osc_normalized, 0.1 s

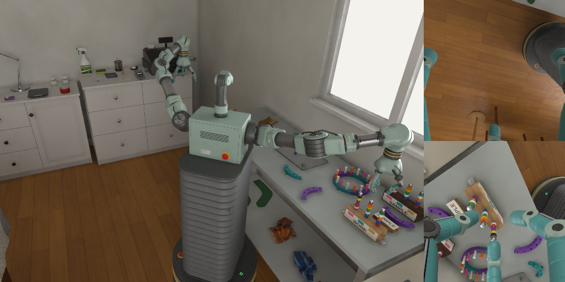R -165 -734 291, 0 0 -100, 26 96 0, 44, tips 0 -30 146, 26 15 147, -26 15 146. L 498 414 398, 0 0 -100, 0 -100 0, 142, tips 0 82 147, 71 -41 147, -71 -41 147. Base. Camera -1323 -428 1044, 82 29 -49, 34 -94 2

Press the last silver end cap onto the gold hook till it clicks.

done
